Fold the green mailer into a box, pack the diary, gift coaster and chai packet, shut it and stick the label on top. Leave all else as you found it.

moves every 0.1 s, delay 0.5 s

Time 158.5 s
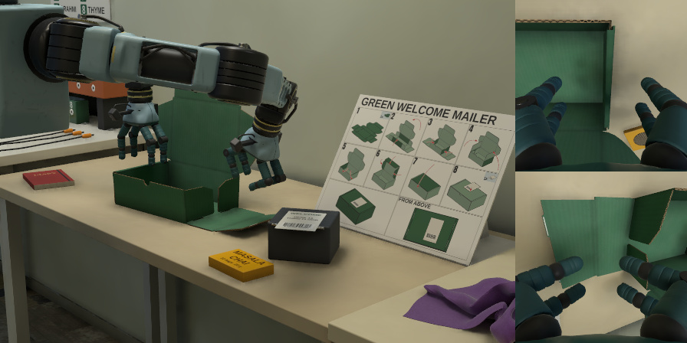C514 R495609668470592527432460562036t519474611i519526611m481526611r481474611e490540582 L430603724500600501426499568095t519556631i519445631m481445631r481555631e360527745

L498544499
L498537500
L499527500
L498519500
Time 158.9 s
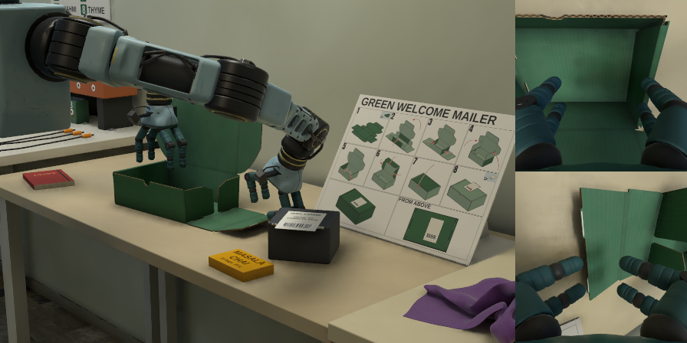C514 R503621663462586534436450558036t519474611i519526611m481526611r481474611e489545581 L442607715499600501426499568095t519555631i519444631m481445631r481556631e374530739

L498514500
L498511500e502504498
L499509500e502503498
L499508500e503502498
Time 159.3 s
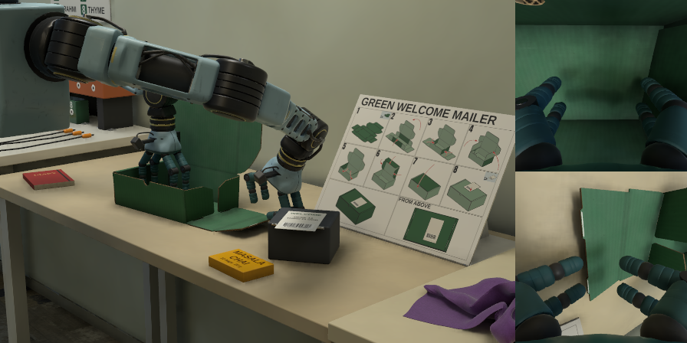C514 R502621663463587534436450558036t519474611i519526611m481526611r481474611e489545581 L443622714499600500426499568095t519555631i519444631m481445631r481556631e376538738

hold
hold
hold
hold
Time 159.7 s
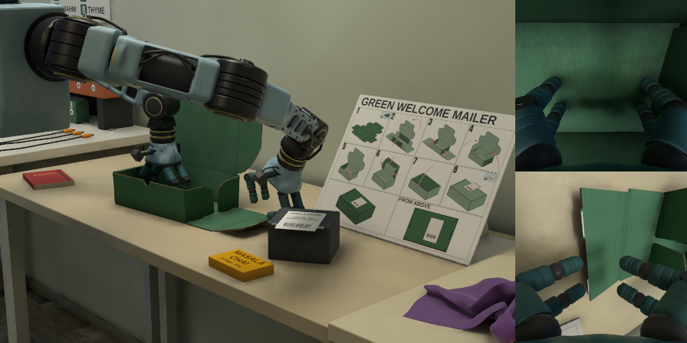C514 R502621663463587534436450558036t519474611i519526611m481526611r481474611e489545581 L442626714499600500426499568095t519555631i519444631m481445631r481556631e377539737

hold
R500500501
R500500502
hold
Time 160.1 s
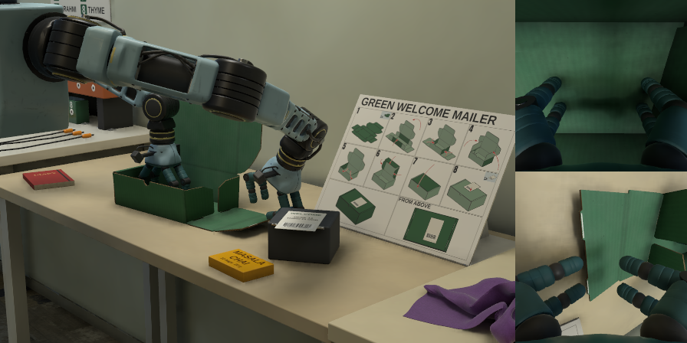C514 R502621663463587534436450558036t519474611i519526611m481526611r481474611e489545581 L443627714500600500426500568095t519556631i519445631m481445631r481556631e377539737

hold
R500499501 Lm500499500
hold
Lr500499500
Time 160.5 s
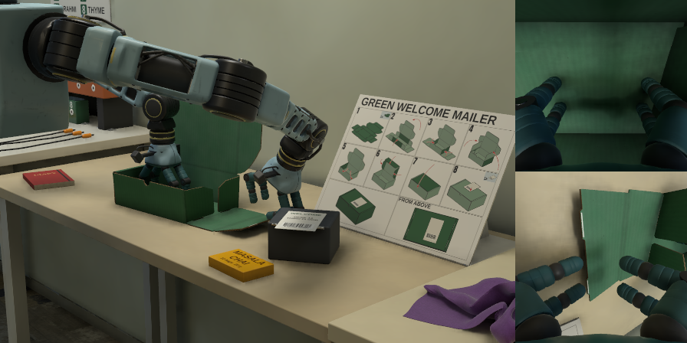C514 R502621663463587534436450558036t519474611i519526611m481526611r481474611e489545582 L443627714500600500426500568095t519556631i519445631m481445631r481556631e377539737

R499504500
R499512500499501499500
R499520500498501498500 Lm500499501
R498524501497501497500 Li500499501
